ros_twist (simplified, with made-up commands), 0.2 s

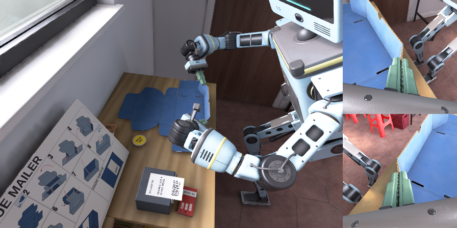R 490 -80 78, -45 75 -49, 81 57 13, 2. L 489 212 78, -45 -75 -48, -81 57 -13, 2. Base. Camera 587 839 719, 5 -72 -70, -99 -10 4

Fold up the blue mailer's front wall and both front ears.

right_twist: {linear: {x: -0.004, y: 0.026, z: -0.004}, angular: {x: -0.26, y: -0.48, z: 1.11}}
right_gripper: {position: 0.000}
left_twist: {linear: {x: -0.004, y: -0.030, z: -0.002}, angular: {x: 0.26, y: -0.54, z: -1.13}}
left_gripper: {position: 0.000}
cmd_vel: {linear: {x: 0.000, y: 0.000}, angular: {z: 0.00}}
